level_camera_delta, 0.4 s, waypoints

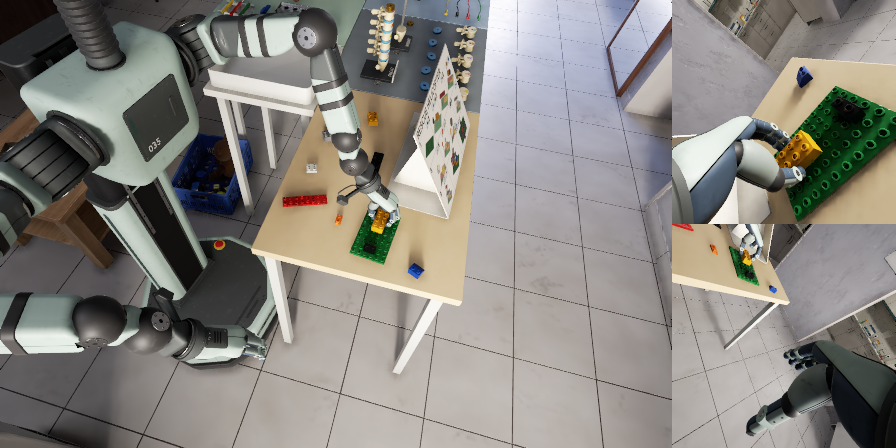R -171 756 238, 0 100 0, 98 0 18, 81, tips 13 -10 103, 18 89 104, 3 90 105, -11 90 102. L 147 873 632, -1 100 2, -94 -2 34, 26, tips 12 -19 104, 20 -58 105, 5 -58 105, -8 -36 47. Base. Camera 908, 2 82 57, 100 -3 0

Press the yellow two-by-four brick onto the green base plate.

R500500500 L501505500500500500485t502481494i499510497m500510497r500500500 B500500500
